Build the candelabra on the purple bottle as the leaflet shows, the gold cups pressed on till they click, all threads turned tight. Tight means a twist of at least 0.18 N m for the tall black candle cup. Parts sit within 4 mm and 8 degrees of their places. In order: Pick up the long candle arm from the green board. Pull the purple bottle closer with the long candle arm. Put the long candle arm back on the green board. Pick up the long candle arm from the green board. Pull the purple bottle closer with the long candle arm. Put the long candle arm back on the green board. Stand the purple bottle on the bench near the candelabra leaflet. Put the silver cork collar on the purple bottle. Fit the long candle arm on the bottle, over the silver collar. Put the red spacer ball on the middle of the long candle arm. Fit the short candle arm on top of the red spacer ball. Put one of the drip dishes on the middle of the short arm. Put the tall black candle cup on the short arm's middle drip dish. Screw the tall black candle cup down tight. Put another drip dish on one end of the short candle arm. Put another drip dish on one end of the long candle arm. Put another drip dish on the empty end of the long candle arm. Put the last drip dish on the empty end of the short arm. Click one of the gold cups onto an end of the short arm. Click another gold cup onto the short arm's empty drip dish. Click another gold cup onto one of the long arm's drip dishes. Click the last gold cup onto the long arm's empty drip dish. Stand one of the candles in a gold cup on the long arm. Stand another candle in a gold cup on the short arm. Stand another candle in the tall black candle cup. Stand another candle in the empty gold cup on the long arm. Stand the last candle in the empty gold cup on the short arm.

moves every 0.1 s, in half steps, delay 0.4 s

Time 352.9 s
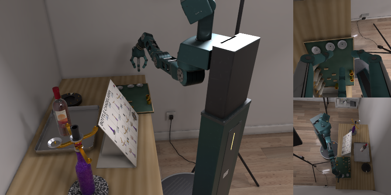C531 R485685656499600502586502450056t500464652i531518653m469518652e523641585

R500548500e500548500
R500544500e500546500
R500538500e500544500
R500530500e500536502
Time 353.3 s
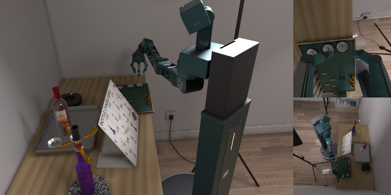C531 R485694656499600502586502450056t500464652i531518653m469518652e523651585

R500518500
hold
hold
hold
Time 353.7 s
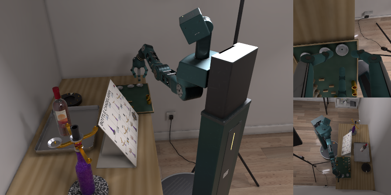C531 R485704656499600502586502450056t500464652i531518653m469518652e523661586

hold
hold
R498514500
R498526502500500502500
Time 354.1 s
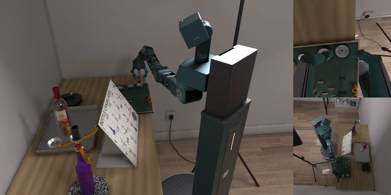C531 R485706656499600502586502450056t500464652i531518653m469518652e522663586

R498542500
R498546502
R498542500
R498534500t500502500i497499500m502499500
R500522500t500504500i496497500m504498500
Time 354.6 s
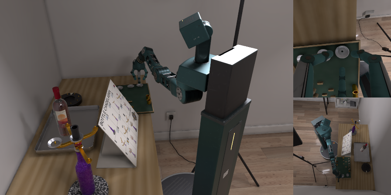C531 R485709656499600502586502450056t500464652i531518653m469518652e523664585

R500512500t500504500
R500506500t500504500i496497500m503498500
Rt500504500i495497500m503498500
Rt500499500i499500500m504498500
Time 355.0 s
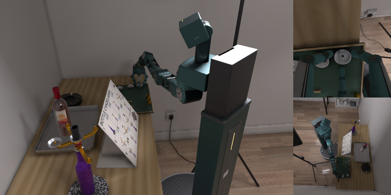C531 R484717657499600502586502450055t500464652i530518653m469518652e523668585

Rt500501500i497498499m502499500
Rt500505498i493496497m506497498
Rt500508497i491495496m508496497
Rt500507498
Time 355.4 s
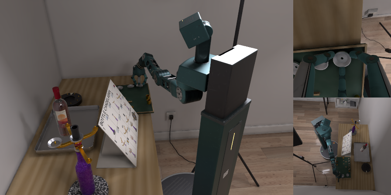C531 R484719657499600502586502450047t500469652i527515653m472516652e523668585

Ri492495497
R500498500
R500482500500498500500
R495462494
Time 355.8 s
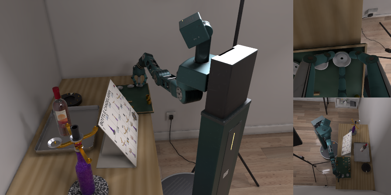C531 R484719656499600502586502450045t500469652i526515652m473516652e523668585

R480434478500496500500
R464420455498492498500
R446416435498486498500
R435420422498484498500
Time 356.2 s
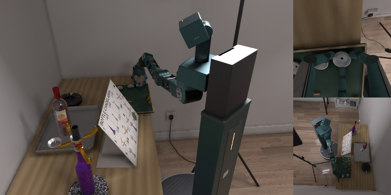C531 R484718656499600502587502450045t500469652i525515652m473516652e523668585

R430428412496482498500
R428434408496482498500
R427438406496482498500
R427440404498482498500
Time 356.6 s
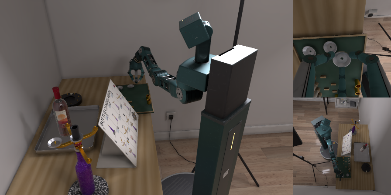C531 R478703649499600502589502455044t500469652i525515652m473516652e518668583

R427442402498480498500
R427444402498480498500
R427442402496480498500
R429444402496482498500
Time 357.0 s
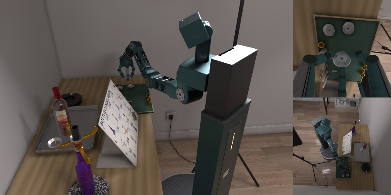C531 R463688630500600500594500467044t500469652i525515652m473516652e508668578

R433444400498482498500
R435446397498480498500
R437446397498480498500
R439446397498480498500
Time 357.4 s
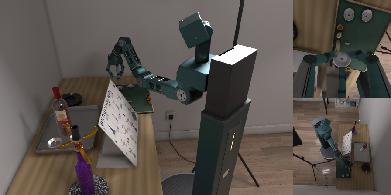C531 R448677610501600499598499480044t500469652i525515652m473516652e496664570

R442446395498480498500
R444446391498478500500i493495498m507495498
R448446388498478500500i493495498m507495498
R454448386498480498500i493495498m507495498
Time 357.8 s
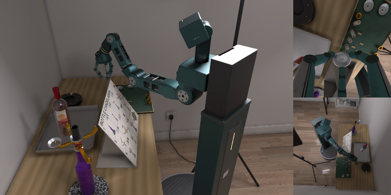C531 R434665589503600498600497494044t500469652i525515652m473516652e485656560

R462448385498480498500i493495497m507495497
R467450382498478500500i493495497m507495497
R473450380498478500500i493495497m507495497
R479454377498478500500i493495498m506495498
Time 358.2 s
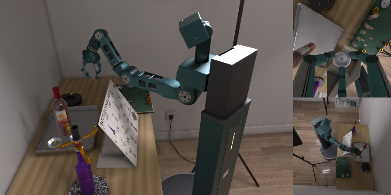C531 R423654566504600498600496509045t500469652i526515652m473516652e476645548

R485454377500478500500i493495498m506495498
R491456374500478500500i493495498m506495498
R499458374498478500500i493494497m506494497
R505462373498478500500i493494497m506494497
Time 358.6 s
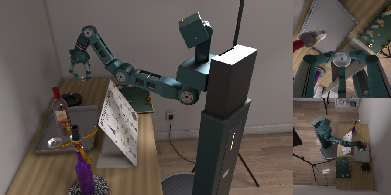C531 R416644542505600498597495524044t500469652i526515652m473515652e471635534

R511464373500478500500i493494497m506494497
R515466372500478500500i493494497m506494498
R523468371500478500500i493494497m506494498
R527470373498478502500i493494497m506494498
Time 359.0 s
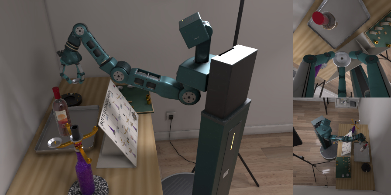C531 R414635516506600498592495539045t500469652i526515652m473515652e469626518

R533476375498478502500i493494498m506494498
R537480374500478502500i493494498m506494498
R541484376500480502500i493494498m506494498
R545486375498480502500i493494497m506494498
